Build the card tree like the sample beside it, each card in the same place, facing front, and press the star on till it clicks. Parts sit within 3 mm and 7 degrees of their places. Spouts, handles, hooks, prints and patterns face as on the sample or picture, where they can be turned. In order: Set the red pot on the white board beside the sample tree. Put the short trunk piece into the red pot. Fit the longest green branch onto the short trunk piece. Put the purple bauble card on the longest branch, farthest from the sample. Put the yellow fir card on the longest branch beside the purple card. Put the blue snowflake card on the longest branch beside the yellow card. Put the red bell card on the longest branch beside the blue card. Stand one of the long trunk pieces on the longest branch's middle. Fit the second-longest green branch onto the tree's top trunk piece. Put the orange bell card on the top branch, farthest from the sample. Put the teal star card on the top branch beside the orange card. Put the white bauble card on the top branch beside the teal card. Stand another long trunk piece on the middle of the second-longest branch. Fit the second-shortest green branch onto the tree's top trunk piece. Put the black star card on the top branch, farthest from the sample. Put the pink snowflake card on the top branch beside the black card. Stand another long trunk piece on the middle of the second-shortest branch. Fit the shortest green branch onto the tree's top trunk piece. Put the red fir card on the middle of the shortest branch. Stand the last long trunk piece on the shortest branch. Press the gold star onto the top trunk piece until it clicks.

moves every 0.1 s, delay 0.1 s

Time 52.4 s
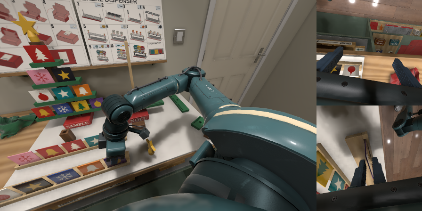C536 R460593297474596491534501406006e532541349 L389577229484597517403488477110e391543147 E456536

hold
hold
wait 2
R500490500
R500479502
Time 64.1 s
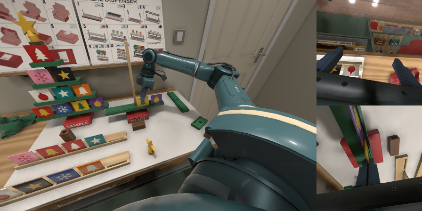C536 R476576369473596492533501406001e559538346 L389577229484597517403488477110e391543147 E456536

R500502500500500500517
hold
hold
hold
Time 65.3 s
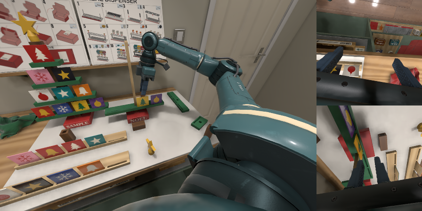C536 R480561358478597494533501406024e561533345 L389577229484597517403488477110e391543147 E456536

R490494451502500494500
R476497454501500494500
R468500456501500494500
R465502457501500495500e455487506
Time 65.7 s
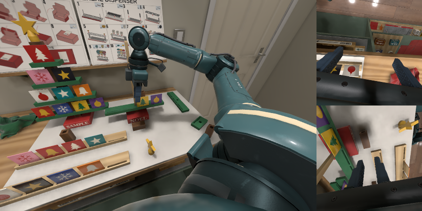C536 R472560338486599497533502406024e551529347 L389577229484597517403488477110e391543147 E456536

R464505457501500495500e452487503
R464507458501500495500e450489500
R465510459501500495500e448491496
R465512460501500495500e448493493
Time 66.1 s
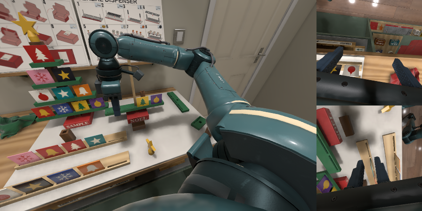C536 R457563320494600499533501406024e529524347 L389577229484597517403488477110e391543147 E456536

R465515460501499495500e446496489
R464517462501500495500e446499485
R464519463501500495500e447501481
R463521464501500495500
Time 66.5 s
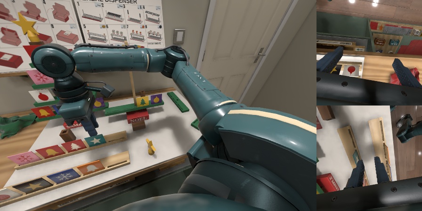C536 R444569305502600501533500406024e512523342 L389577229484597517403488477110e391543147 E456536

R463522465502500496500
R463522466502500496500
R464521467501500495500
R468520471501499496500
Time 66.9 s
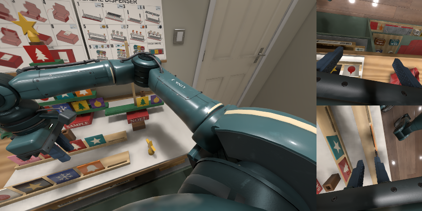C536 R427579289510599504533500405024e485527327 L389578229484597517403488477110e391543147 E456536

R475517477501499497500e471506471
R485509487
hold
hold
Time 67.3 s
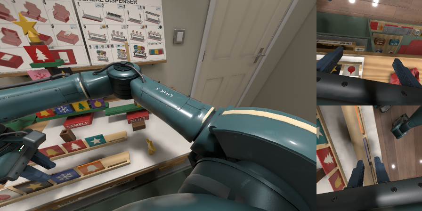C536 R420584282513599505533500406024e477529319 L389578229484597517403488477110e391543147 E456536

hold
R500512501501500501500
R501523502
R501524502
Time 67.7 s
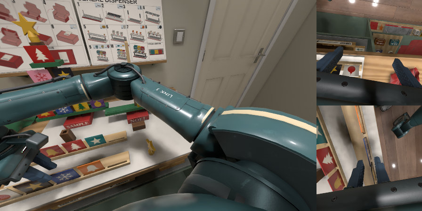C536 R420587282512599505533501406024e477530319 L389578229484597517403488477110e391543147 E456536

R500517501500500501500
R500510500
hold
hold
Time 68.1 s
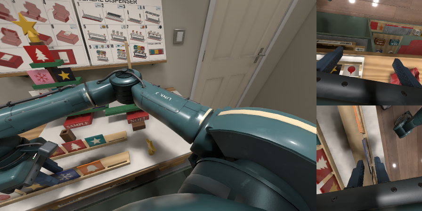C536 R420593283512599505533501406024e477534320 L389578229484597517403488477110e391543147 E456536

R500500500500500500476
hold
hold
hold
